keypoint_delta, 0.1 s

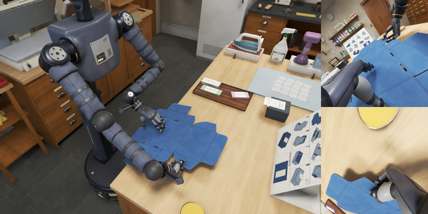R 94 869 559, 58 18 80, 5 97 -25, 0, tips 15 38 124, 22 51 126, 4 51 125, -12 51 122, -28 49 109. L -56 900 801, 27 93 -23, -82 35 46, 96, tips 15 13 123, 21 -106 124, 4 -106 126, -13 -107 122, -28 -104 102. Base. Camera 1799, -1 68 74, 100 1 0

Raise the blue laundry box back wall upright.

R500500500501500499500500500t502517493i499490496m500497498r501497498l500500500 L500500500501501499501500499t499499500i500500500m500500500 B500500500
